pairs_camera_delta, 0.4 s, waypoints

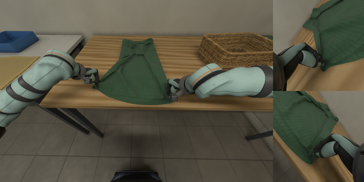R 153 14 431, 0 63 78, -18 -77 62, 0, tips 13 32 105, 18 41 105, 4 43 105. L -205 -40 477, 0 62 78, -21 77 -61, 0, tips 12 -29 106, 18 -41 105, 4 -42 106. Base. Head 0 30. Camera 362, 0 -62 -78

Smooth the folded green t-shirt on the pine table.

R: position x=+0 y=+0 z=+2 thumb thumb_x=+5 thumb_y=+38 thumb_z=-23 index index_x=-4 index_y=-22 index_z=-13 middle middle_x=+0 middle_y=-12 middle_z=-7 | L: position x=+1 y=-6 z=-5 rotation rx=-0.1 ry=-0.1 rz=+0.7 thumb thumb_x=+6 thumb_y=-40 thumb_z=-23 index index_x=-4 index_y=+23 index_z=-14 middle middle_x=+0 middle_y=+13 middle_z=-9 | base forward=+0 left=+0 turn_left=+0.0 | head pan=+0.0 tilt=+0.1
